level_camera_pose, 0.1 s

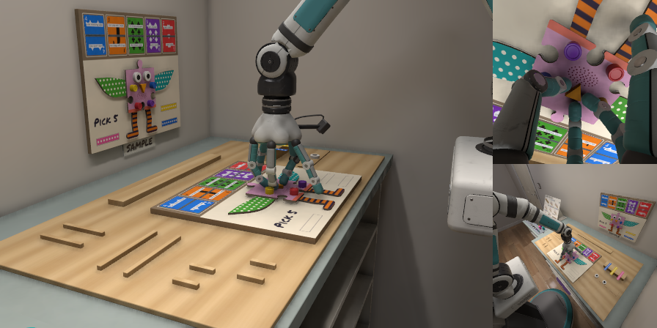R 63 293 922, 1 100 0, -78 1 -62, 22, tips 0 -21 146, 94 -30 143, 11 13 145, -11 15 146, -96 -31 142. Base. Camera 336, 0 27 96, 100 0 0
R516573480501600500422501438022t500500500i500500500m500500500r500500500l500500500 B500500500

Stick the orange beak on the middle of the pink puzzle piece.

R516571480501600500422501438023t500502500m502504502
